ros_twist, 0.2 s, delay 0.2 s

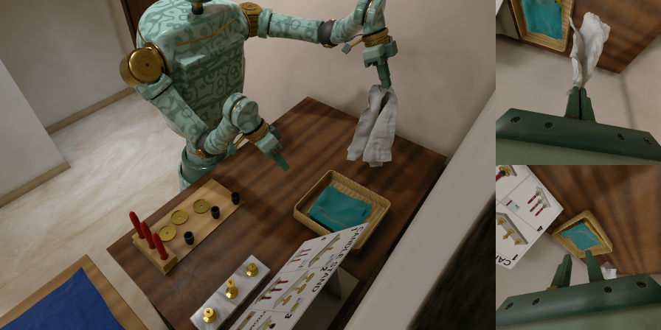R 536 -130 249, 49 28 -83, -84 42 -35, 26. L 642 221 393, 50 0 -87, -8 100 -4, 2. Base. Camera 897 -651 897, -48 50 -72, 74 67 -2

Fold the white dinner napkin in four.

right_twist: {linear: {x: -0.079, y: 0.007, z: 0.007}, angular: {x: 0.68, y: 0.18, z: 0.08}}
right_gripper: {position: 0.026}
left_twist: {linear: {x: -0.078, y: -0.051, z: 0.108}, angular: {x: -0.05, y: -0.07, z: 0.10}}
left_gripper: {position: 0.002}
cmd_vel: {linear: {x: 0.000, y: 0.000}, angular: {z: 0.00}}
